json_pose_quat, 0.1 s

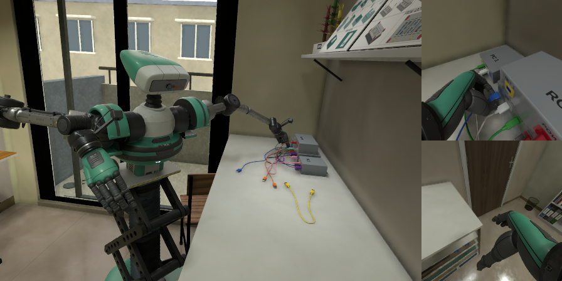R 415 -336 215, 15 44 -88, 94 -34 -1, 96, tips 15 -12 123, 21 106 124, 4 106 125, -13 107 122, -28 104 102. L 185 943 34, 44 25 -86, 47 -88 -2, 5, tips 15 -34 124, 15 -63 125, 7 -45 63, -10 -43 57, -22 -42 51. Base. Camera 1010 -662 568, -66 69 -29, 71 70 5
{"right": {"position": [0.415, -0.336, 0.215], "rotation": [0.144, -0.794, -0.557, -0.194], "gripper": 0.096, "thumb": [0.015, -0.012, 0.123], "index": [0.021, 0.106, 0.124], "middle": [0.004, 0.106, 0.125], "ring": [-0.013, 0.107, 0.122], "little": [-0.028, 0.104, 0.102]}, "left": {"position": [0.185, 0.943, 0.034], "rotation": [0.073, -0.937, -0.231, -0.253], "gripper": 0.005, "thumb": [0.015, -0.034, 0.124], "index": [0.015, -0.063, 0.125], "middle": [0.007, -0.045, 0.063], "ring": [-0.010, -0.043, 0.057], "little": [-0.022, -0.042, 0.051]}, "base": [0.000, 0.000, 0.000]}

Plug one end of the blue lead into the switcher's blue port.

{"right": {"position": [0.416, -0.336, 0.215]}, "left": {"position": [0.185, 0.945, 0.035], "rotation": [0.053, -0.935, -0.237, -0.261], "gripper": 0.000, "thumb": [0.016, -0.042, 0.122], "index": [0.017, -0.053, 0.122], "little": [-0.021, -0.042, 0.051]}, "base": [0.000, 0.000, -0.001]}
